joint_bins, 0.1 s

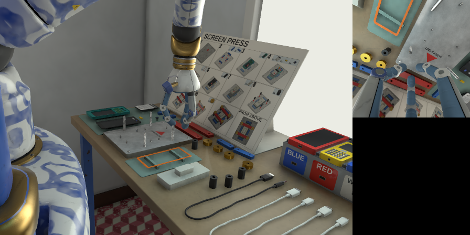R joints -83 -56 -125 99 -56 57 -34, 306 -415 49, -1 0 -100, 97 25 -1, 24, tips 0 -20 147, 17 10 147, -17 10 146. Torso joints 526. Base. Camera -441 -117 359, 88 -33 -35, -33 -94 6

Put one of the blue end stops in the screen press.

128 130 127 126 132 129 136 43 128 128 128 128 128 128 128 128 128 128 128 128 128
